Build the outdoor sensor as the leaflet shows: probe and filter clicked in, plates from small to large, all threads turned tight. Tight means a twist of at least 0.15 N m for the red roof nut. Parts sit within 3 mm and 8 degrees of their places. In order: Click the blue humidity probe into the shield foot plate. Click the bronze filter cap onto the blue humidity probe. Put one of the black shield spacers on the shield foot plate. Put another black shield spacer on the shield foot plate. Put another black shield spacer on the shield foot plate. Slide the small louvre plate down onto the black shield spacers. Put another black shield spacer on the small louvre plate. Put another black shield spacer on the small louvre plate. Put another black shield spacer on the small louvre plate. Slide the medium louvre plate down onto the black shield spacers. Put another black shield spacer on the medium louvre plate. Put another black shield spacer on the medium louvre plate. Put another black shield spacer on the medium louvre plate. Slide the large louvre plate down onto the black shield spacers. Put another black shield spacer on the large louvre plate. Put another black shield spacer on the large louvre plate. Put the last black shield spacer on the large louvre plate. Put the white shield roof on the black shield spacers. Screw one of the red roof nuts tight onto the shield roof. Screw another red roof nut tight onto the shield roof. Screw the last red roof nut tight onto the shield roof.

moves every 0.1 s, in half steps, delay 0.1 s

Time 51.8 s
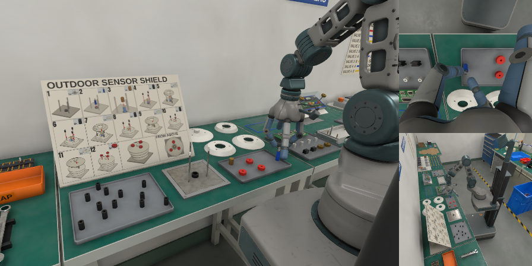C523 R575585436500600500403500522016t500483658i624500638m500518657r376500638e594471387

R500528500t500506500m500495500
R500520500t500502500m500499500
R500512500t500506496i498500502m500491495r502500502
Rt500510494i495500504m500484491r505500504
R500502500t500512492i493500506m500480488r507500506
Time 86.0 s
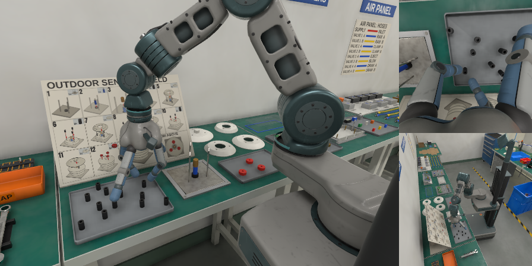C523 R468590387500600500404500527026t500477658i624500638m500522657r376500638e524480378

R502514499t500504500m500497500
R503526501t500506500m500495500
R503528501500498500500
R501520502t500506500m500495500
R500512500t500506500m500495500
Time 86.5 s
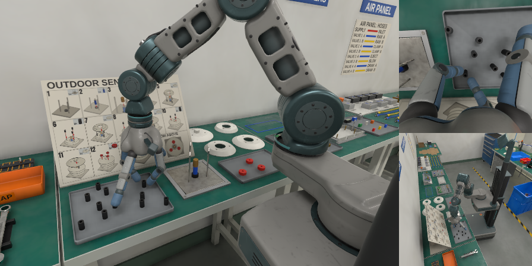C523 R468594387500600500404500527018t500482658i624500638m500519657r376500638e522482378

Rt500506500m500495500
Rt500506500m500495500
R502496499t500502499m500498499
R502480499t500505497i499500501m500493496r501500501
R503460503t500508494i495500504m500487492r503500503
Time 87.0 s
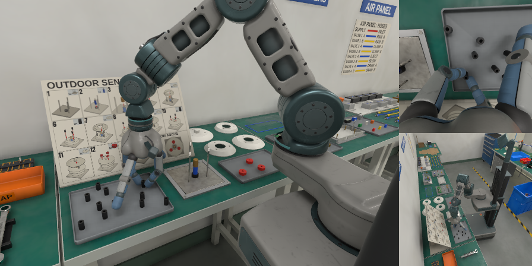C523 R468595387500600500403500526008t500488659i624500638m500515658r376500638e521482378

R517448516t500510494i493500506m500484491r506500505
R536446529i493500506r507500505
R552448540500498500500i493500505r507500505
R563448547i493500505r507500505
R567448553i493500505r506500504
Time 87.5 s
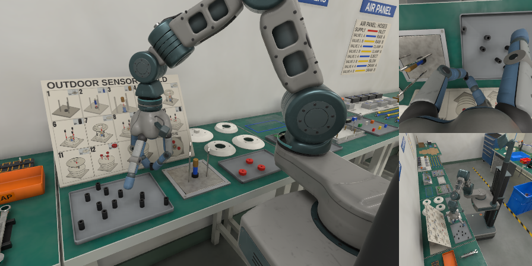C523 R475583392500600500403500526006t500489657i616500645m500514657r383500644e533476379

R567448553499498498500i493500505r506500504
R566450551i493500505r506500504
R562452550500498500500i493500504r505500503
R553462542500498500500r505500503
R541478531r505500503
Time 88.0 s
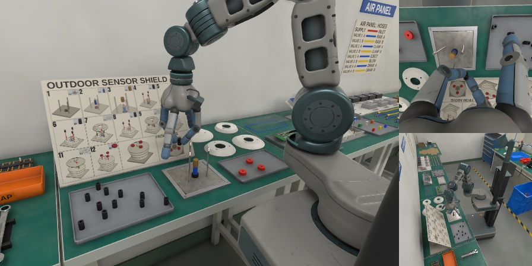C523 R492569406499600500403499524006t500489657i606500652m500514657r392500649e553471381

R522504518i496500502
R509522508i495500502r504500502
R503520501r504500502
Ri496500502r503500502
R500500500
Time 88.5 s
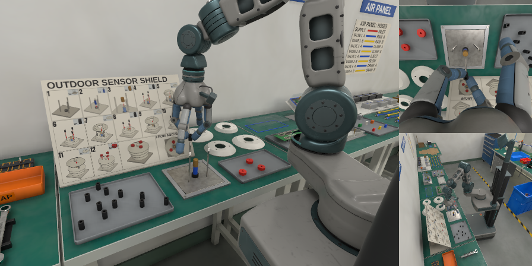C523 R498569410500600500403500523006t500489657i599500655m500514657r398500653e556471382

Rr503500502
Rr504500502
R502502499
R502506499
R502508499
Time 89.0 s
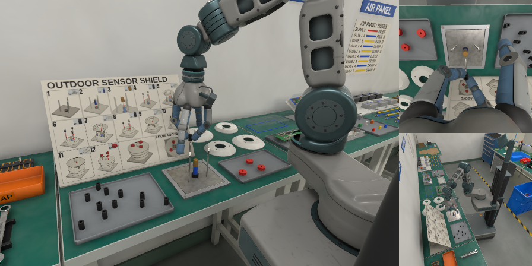C523 R498570410500600500403500523006t500489657i597500656m500514657r402500655e556471382

R500508500
R500506500
R500506500
R500504500
R500502500
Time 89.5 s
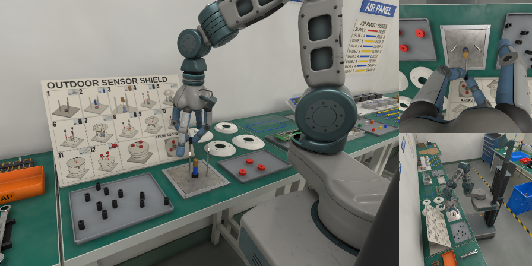C523 R499572410500600500403500523006t500489657i597500656m500514657r403500655e555471383

hold
hold
R500518500
R500540500
R500560500
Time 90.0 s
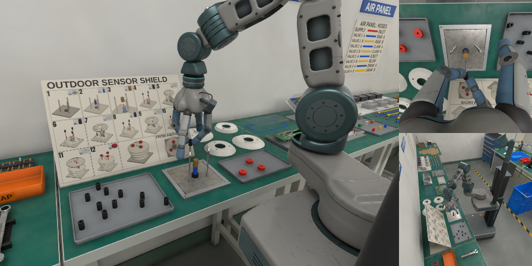C523 R498575410500600500403500523006t500489657i597500656m500514657r403500655e555471383

R500572500e469520522
R500574500
R502568499
R500548500t500508496m500484491
R500530500
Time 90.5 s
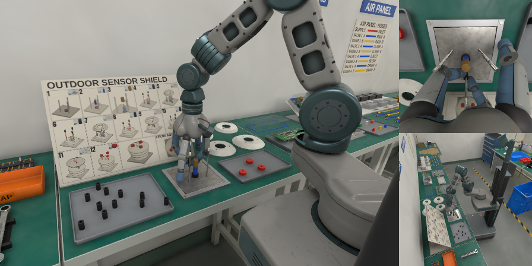C523 R498593410500600500403500523006t500489657i597500656m500514657r403500655e546476388

R502512499
R502504499
hold
hold
Rt500507497m500488494
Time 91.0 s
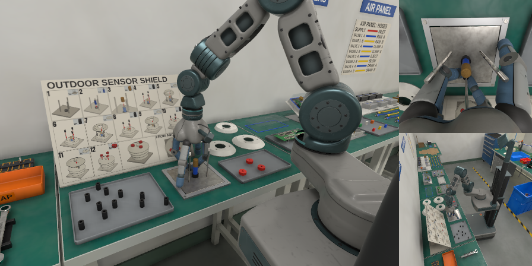C523 R499595410500600500403500523006t500489657i597500656m500513657r403500655e544478389

Rt500502499m500496498
Rt500499500m500501500
Rt500497500m500503500
Rt500495500m500505500
Rt500489500i513500493m500509500r488500494
Rt500492500i517500490m500507500r482500490
Ri517500490m500504500r485500491
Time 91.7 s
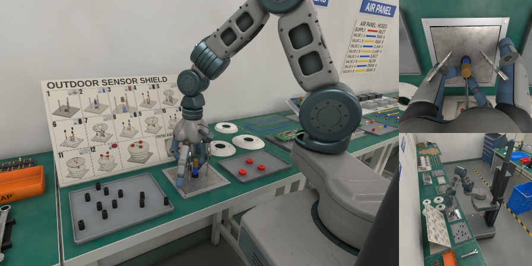C523 R499595410500600500403500523021t500480657i603500653m500521657r398500653e544478389

Ri514500490r486500490
Ri511500491r489500491
R500494500r491500493
R500474500i505500495r494500495
R500452500
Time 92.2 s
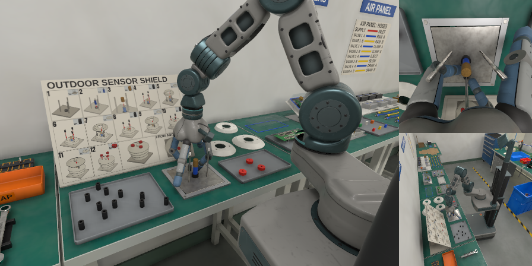C523 R499594410500600500403500523026t500478657i622500640m500523657r378500640e544477389

R500424500
R500406500
R499408498
R494422495
R481454479499502498500
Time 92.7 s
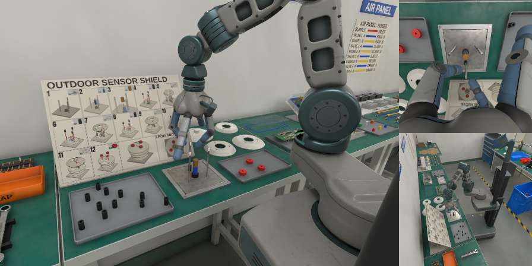C523 R499573410499600500403499523026t500478657i624500639m500523657r376500638e555472384

R466486458499504498500
R451508438499504498500
R441516424500506500500
R437520417500508500500
R437522417500508500500
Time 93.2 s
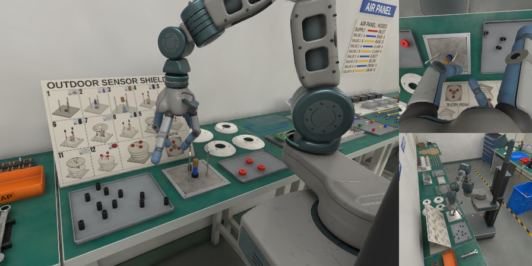C523 R487571396500600500404500528026t500478657i624500639m500523657r376500638e550471380

R437524419498506501500
R440528422498506501500
R451546436501506502500
R464564452501504502500
R482564474
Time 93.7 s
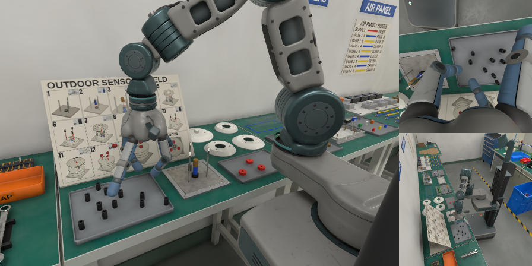C523 R472581376500600500406500534026t500478657i624500639m500523657r376500638e533475373

R493552492
R500530500
hold
hold
hold
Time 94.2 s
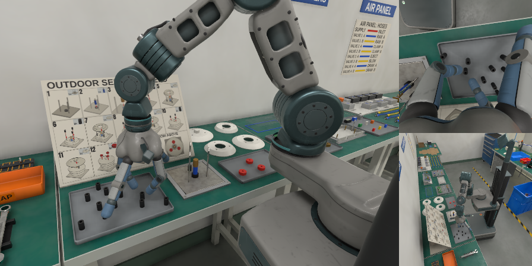C523 R470590374500600500406500534026t500478657i624500639m500523657r376500638e525478372

R500512500t500505500m500496500
R500524500
R500526500t500505500m500496500
R500520500t500505500m500496500
R500510500t500505500m500496500
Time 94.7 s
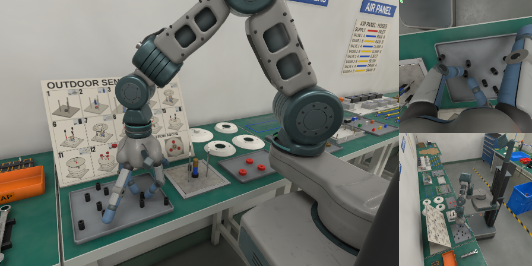C523 R470595374500600500406500534017t500483657i624500639m500519657r376500638e523479372

R500504500t500505500m500496500
Rt500505500m500495500
R500496500t500505500m500495500
R500480500t500502499m500497499
R501458502t500505496i498500502m500491495r504500503
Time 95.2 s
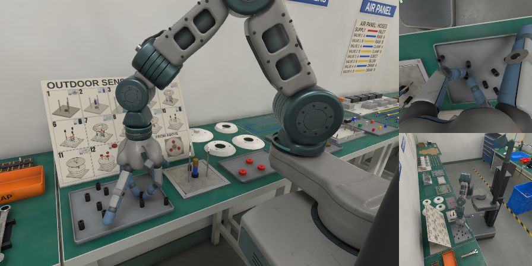C523 R470595374500600500406500534008t500489658i624500639m500516658r376500638e522480372

R508434506t500508494i494500505m500485491r507500506
R519418513t500509494i493500506m500485491
R536422527499498498500t500510495i493500506r507500505
R551432536i493500505r507500505
R563448547499498498500i493500505r507500505
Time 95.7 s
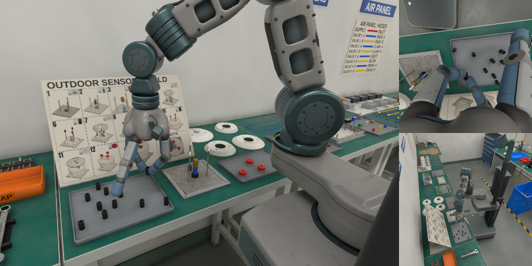C523 R475577378499600500406499533006t500489657i617500645m500514657r384500645e535474373

R570460551500496500500i493500505r507500505
R573468553500496500500i493500505r507500505
R572470551499496498500i493500505r507500504
R560478544i495500503m500485492r507500504
R546490534501498497500i499500500r507500504
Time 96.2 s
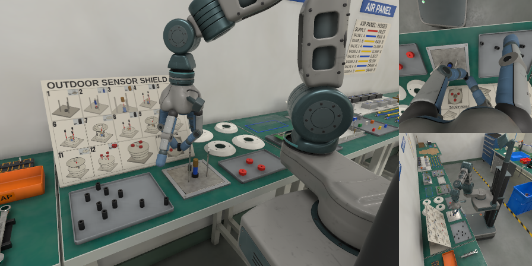C523 R494567391499600500405499530006t500489657i606500652m500514657r394500652e556469376

R527510519i502500499r507500504
R511524509i499500500
R501520504i497500502
Rt500509496i499500501
Ri498500501r501500500
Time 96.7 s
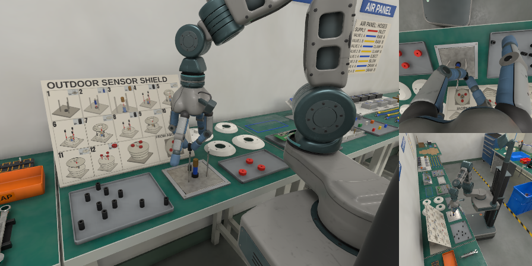C523 R499569395500600500404500530005t500489657i605500653m500514657r402500656e560469377

Ri500500499
Rt500509495i502500499
R501502497i499500500
R501504497i497500502
R502506499i499500500
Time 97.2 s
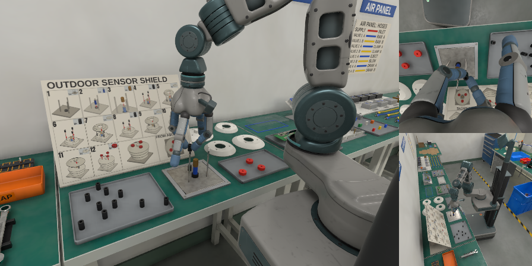C523 R499570395500600500405500530005t500489657i604500653m500514657r403500656e559469377

R500508500i498500501
R500508500
R500508500i497500501
hold
hold
